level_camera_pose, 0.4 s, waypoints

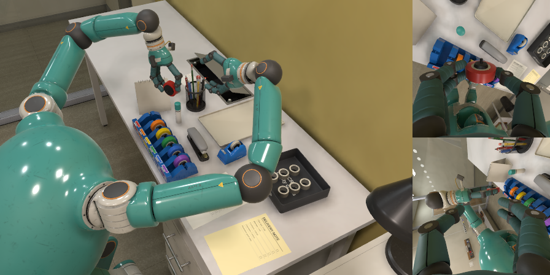R 3 654 1004, -68 40 62, 27 92 -29, 60, tips 0 -39 145, 12 38 147, -12 38 147. L -125 768 1095, 25 96 -14, 80 -28 -53, 48, tips 0 32 145, 12 -33 146, -12 -33 147. Base. Camera 985, 0 68 74, 100 0 0
R501664501432540562527592471060t500500500i500500500m500500500 L469692524525596486580472447048t500500500i500500500m500500500 B500500500

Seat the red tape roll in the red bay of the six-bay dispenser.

R501664501432540562528592471061 L462700526523597494532486406033t500486497i500512498m500511498
